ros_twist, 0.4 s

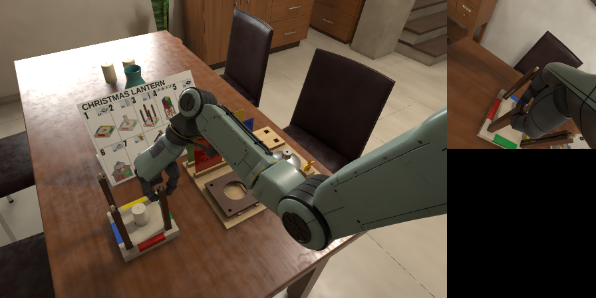R 227 507 200, 0 1 -100, -76 65 1, 7, tips 20 37 148, 21 72 150, 8 54 76, -14 52 68. Base. Camera -152 191 809, 68 26 -69, 37 -93 1

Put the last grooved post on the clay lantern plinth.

twist: {linear: {x: 0.000, y: 0.000, z: 0.088}, angular: {x: 0.00, y: 0.00, z: 0.00}}
gripper: {position: 0.018}
thumb: {thumb_x: -0.002, thumb_y: -0.019, thumb_z: 0.000}
index: {index_x: -0.003, index_y: 0.026, index_z: 0.000}
middle: {middle_x: 0.000, middle_y: -0.001, middle_z: 0.013}
ring: {ring_x: 0.000, ring_y: -0.003, ring_z: 0.016}
cmd_vel: {linear: {x: 0.000, y: 0.000}, angular: {z: 0.000}}
